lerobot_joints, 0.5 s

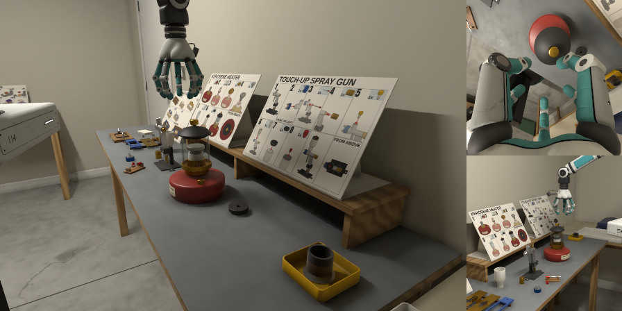R joints -27 13 108 0 58 119, 496 219 332, 0 0 -100, -4 -100 0, 76, tips 0 -47 147, 43 -14 146, 27 37 147, -27 37 146, -44 -14 147. Torso joints 779. Camera 454 -646 402, 22 93 -30, 97 -23 -1
{"j1.pos": -26.7, "j2.pos": 13.1, "j3.pos": 108.1, "j4.pos": -0.1, "j5.pos": 58.4, "j6.pos": 118.8, "grip.pos": 48, "thumb_x.pos": 0.0, "thumb_y.pos": -46.5, "thumb_z.pos": 146.6, "index_x.pos": 43.3, "index_y.pos": -14.3, "index_z.pos": 146.4, "middle_x.pos": 26.8, "middle_y.pos": 37.3, "middle_z.pos": 146.7, "ring_x.pos": -27.0, "ring_y.pos": 37.4, "ring_z.pos": 146.5, "little_x.pos": -43.7, "little_y.pos": -14.5, "little_z.pos": 146.7, "t1.pos": 778.5}

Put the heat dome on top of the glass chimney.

{"j1.pos": -28.0, "j2.pos": 4.0, "j3.pos": 117.3, "j4.pos": -0.1, "j5.pos": 58.6, "j6.pos": 120.1, "grip.pos": 74, "thumb_x.pos": 0.0, "thumb_y.pos": -66.9, "thumb_z.pos": 146.7, "index_x.pos": 63.8, "index_y.pos": -20.7, "index_z.pos": 146.5, "middle_x.pos": 39.5, "middle_y.pos": 54.5, "middle_z.pos": 146.9, "ring_x.pos": -39.6, "ring_y.pos": 54.3, "ring_z.pos": 146.6, "little_x.pos": -64.3, "little_y.pos": -20.9, "little_z.pos": 146.8, "t1.pos": 778.5}
